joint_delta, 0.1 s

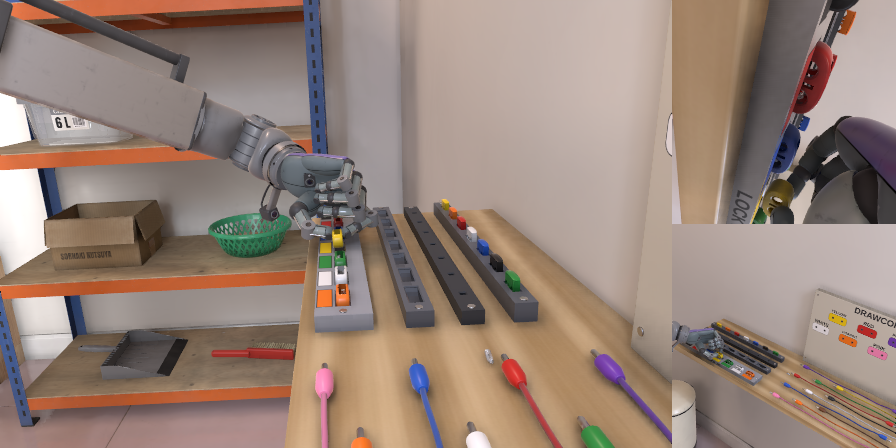R joints -49 66 197 -75 -80 36, 608 318 32, 21 -90 -38, 97 23 0, 0, tips 18 37 103, 19 60 105, 7 33 77, -8 30 70, -17 31 62. Torso joints 697. Base. Camera 740 -242 212, -22 94 -28, 98 21 -5

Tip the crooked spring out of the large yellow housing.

R500498501500500502501t500501499i500497499m500500500r500500499l501500501 B500500500
